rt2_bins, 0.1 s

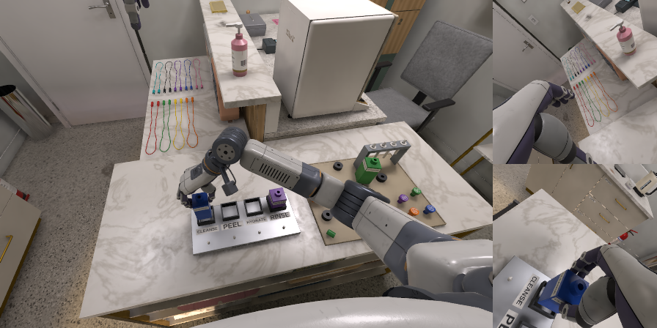R 463 52 130, 0 0 -100, 0 100 0, 40, tips 15 18 124, 23 73 125, 7 73 125, -10 42 56, -22 42 51. L 620 81 560, 0 0 -100, -100 0 0, 96, tips 15 12 123, 21 -106 124, 4 -106 125, -13 -107 122, -28 -104 102. Base. Camera 125 -15 688, 62 -13 -77, -20 -98 0

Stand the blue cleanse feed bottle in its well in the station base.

0 128 127 124 128 129 124 188 128 128 128 128 128 128 128 128 128 128 128 128 128 128 128 128 128 128 128 128 128 0 128 128 128 128 128 128 128 128 128 128 128 128 128 128 128 128 128 128
